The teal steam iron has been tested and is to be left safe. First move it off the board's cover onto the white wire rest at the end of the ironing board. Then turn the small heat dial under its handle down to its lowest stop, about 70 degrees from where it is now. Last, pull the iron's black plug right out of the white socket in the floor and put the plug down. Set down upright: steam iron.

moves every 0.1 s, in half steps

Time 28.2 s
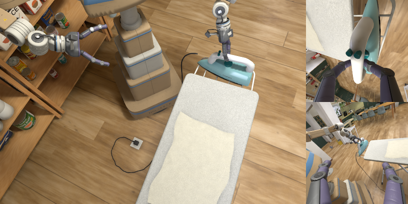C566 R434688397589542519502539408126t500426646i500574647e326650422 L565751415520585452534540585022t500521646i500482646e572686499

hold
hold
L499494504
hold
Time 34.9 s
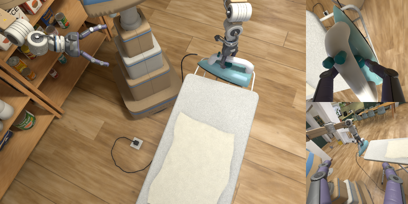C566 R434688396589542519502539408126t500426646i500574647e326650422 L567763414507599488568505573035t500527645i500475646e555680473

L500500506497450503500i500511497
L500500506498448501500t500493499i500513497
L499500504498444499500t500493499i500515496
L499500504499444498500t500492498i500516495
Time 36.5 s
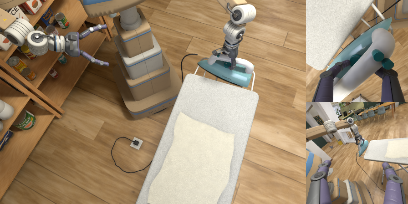C566 R434688397589542519502539408126t500426646i500574647e326650422 L567762413506600495467506594033t500525645i500475646e541677462

hold
Li500509498
Rt500502500i500498500 Lt500497500i500508499
R499508502504504501500t500512500i500488500 Lt500499500i500504499
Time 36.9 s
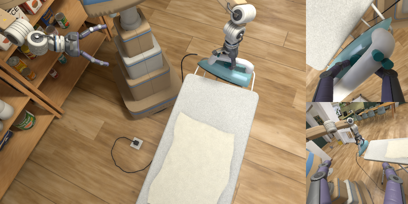C566 R434688397589542519502539408126t500426646i500573647e326650422 L567762413506600495467506594034t500525645i500475646e541677462

R498520499512512501500e496520499 Lt500501500i500499500
R495538496522522502500t500510499i500489499e487536503 Lt500503500i500497500
R491556493530532504500t500507499i500490499e488542505 Lt500505500i500496500
R490568491536538506500t500506500i500489500e486546506 Lt500512500i500488500
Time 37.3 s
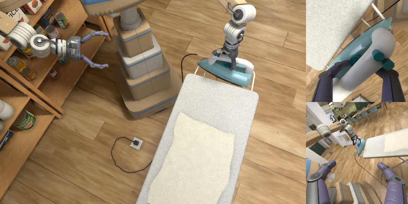C566 R433696395590541512487552415102t500440646i500558647e323657423 L567763413506600496467506594038t500528645i500474646e541677462

R488574490540540507500t500506500i500488500e490542506 L500500506t500514501i500485501
R486576490542542507500t500506500i500488500 L503486503496504499500t500508501i500484501e523510515
R486572490540542507500t500507500i500488500 L500470506495514496500t500502501i500488501e548514530
R488574490540542507500t500508500i500495500e501524498 L497450510493524494500i500499500e565498541
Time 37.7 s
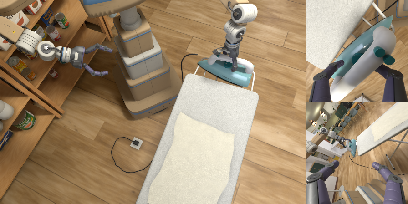C566 R430713391590544497462573443081t500447646i500545646e321664424 L568760412507599493471509595065t500540646i500458647e546678466

R486574490538542506500t500508500i500495500e504524495 L497436512493532494500t500499500i500503500e560472540
R484574489538542506500t500508500i500496500 L495426511493538494500i500505500e549458534
R486572490538542506500t500508500 L495424509491540493500e543452533
R486574492538544506500t500500501i500494499 L502430509490538493500e540454536
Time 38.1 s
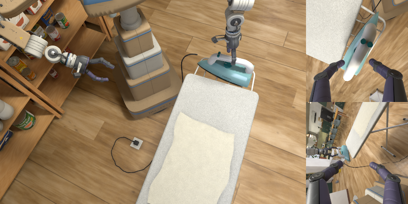C566 R427730388584551484446582480066t500457646i500539647e322668423 L567746414510598485497515599061t500539646i500461647e559671476

R486574492538544506500t500501500i500499500 L509442513489532495500e537460539
R486576492538544506500t500505499i500493499e520524481 L522466527489522501500e542476551
R486576492536546506500t500501500i500501501e523526477 L532490540488512505500e543486562
R485578494536546506500t500503500 L542502564492504508500e546488579
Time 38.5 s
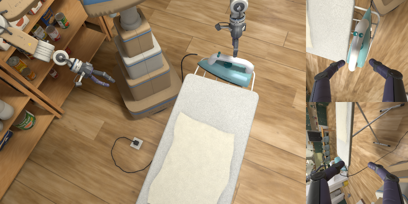C566 R423747386575561474443579521058t500461646i500535646e326673420 L571738418508597476514523596060t500539646i500462647e569665488

R485576494536546506500 L549504586495500509500e547492590
R485576494536548506500 L552502604498498508500e542496601
R485578494534548503500 L554502613500496506500
R485580496532548503500 L548500605500496506500
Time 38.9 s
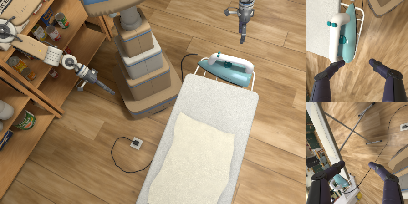C566 R420764384562571467455567559060t500461646i500537647e333678414 L582739439504596473512526596060t500539646i500462647e578664510

R483578495532548505500 L540500588498496506500
R483578495532548505500 L531500569499496504500
R483578495531550502500 L520500547
R483578495531550502500 L509498525
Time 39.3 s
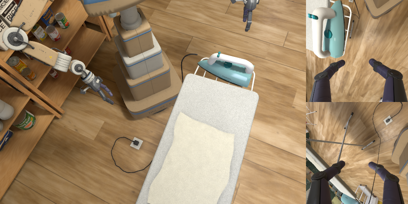C566 R416782382548580465480549585060t500462646i500538647e341686411 L589740454502596472508527596060t500539646i500462647e580665525

R482578497530550504500 L501496511
R484578500528552504500 L499496504
R483576501528552504500
R483572501526550503500
